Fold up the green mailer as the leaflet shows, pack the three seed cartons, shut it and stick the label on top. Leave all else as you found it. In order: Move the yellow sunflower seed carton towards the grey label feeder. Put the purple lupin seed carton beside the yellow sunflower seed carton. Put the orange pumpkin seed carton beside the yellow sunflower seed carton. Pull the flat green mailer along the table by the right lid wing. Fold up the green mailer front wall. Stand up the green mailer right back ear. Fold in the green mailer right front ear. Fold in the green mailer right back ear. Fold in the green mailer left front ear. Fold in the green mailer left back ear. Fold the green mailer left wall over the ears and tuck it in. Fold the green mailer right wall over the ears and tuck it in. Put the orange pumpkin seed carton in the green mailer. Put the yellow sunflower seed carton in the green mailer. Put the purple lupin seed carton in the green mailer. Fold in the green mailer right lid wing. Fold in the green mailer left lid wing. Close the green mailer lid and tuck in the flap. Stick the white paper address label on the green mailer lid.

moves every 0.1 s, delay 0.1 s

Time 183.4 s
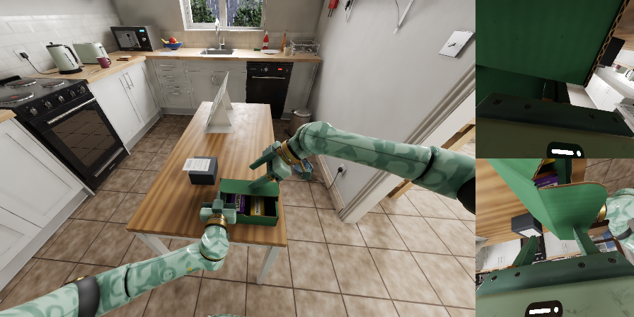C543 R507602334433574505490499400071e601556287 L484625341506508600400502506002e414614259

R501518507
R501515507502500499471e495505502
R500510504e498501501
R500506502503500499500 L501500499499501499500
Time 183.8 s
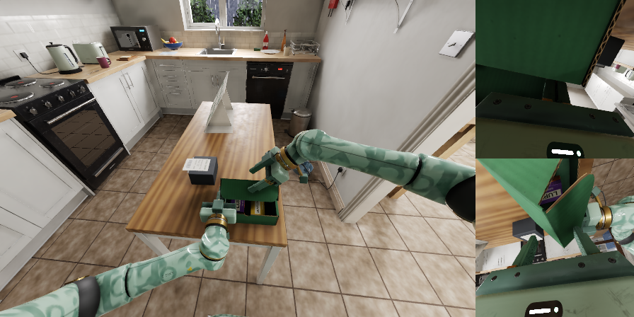C543 R507609335433574505491499400060e600559287 L483625341505508600400502505002e414614259

R499504500503500499500
R499504499503500500485
R500503503
R500502505
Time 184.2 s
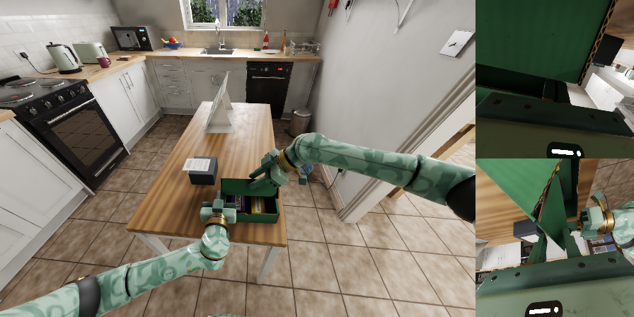C543 R507610336433574508491502400029e600559287 L483625341505508600400502505003e414614258

R501502506501501499497
hold
hold
R500501501500500500500
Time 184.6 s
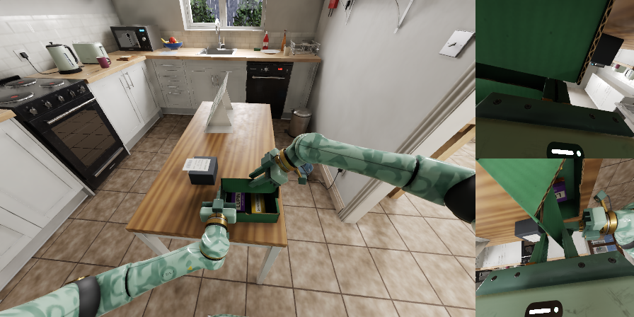C543 R507611337434574509491503400027e600560287 L483625341505509600400501505003e414614259

hold
hold
L501500499500501498522
hold
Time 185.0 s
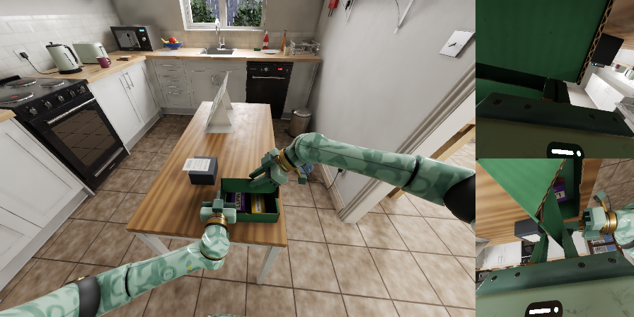C543 R507611337433574508491503400027e600560287 L483625341505509600400501505003e414614259

hold
hold
hold
hold
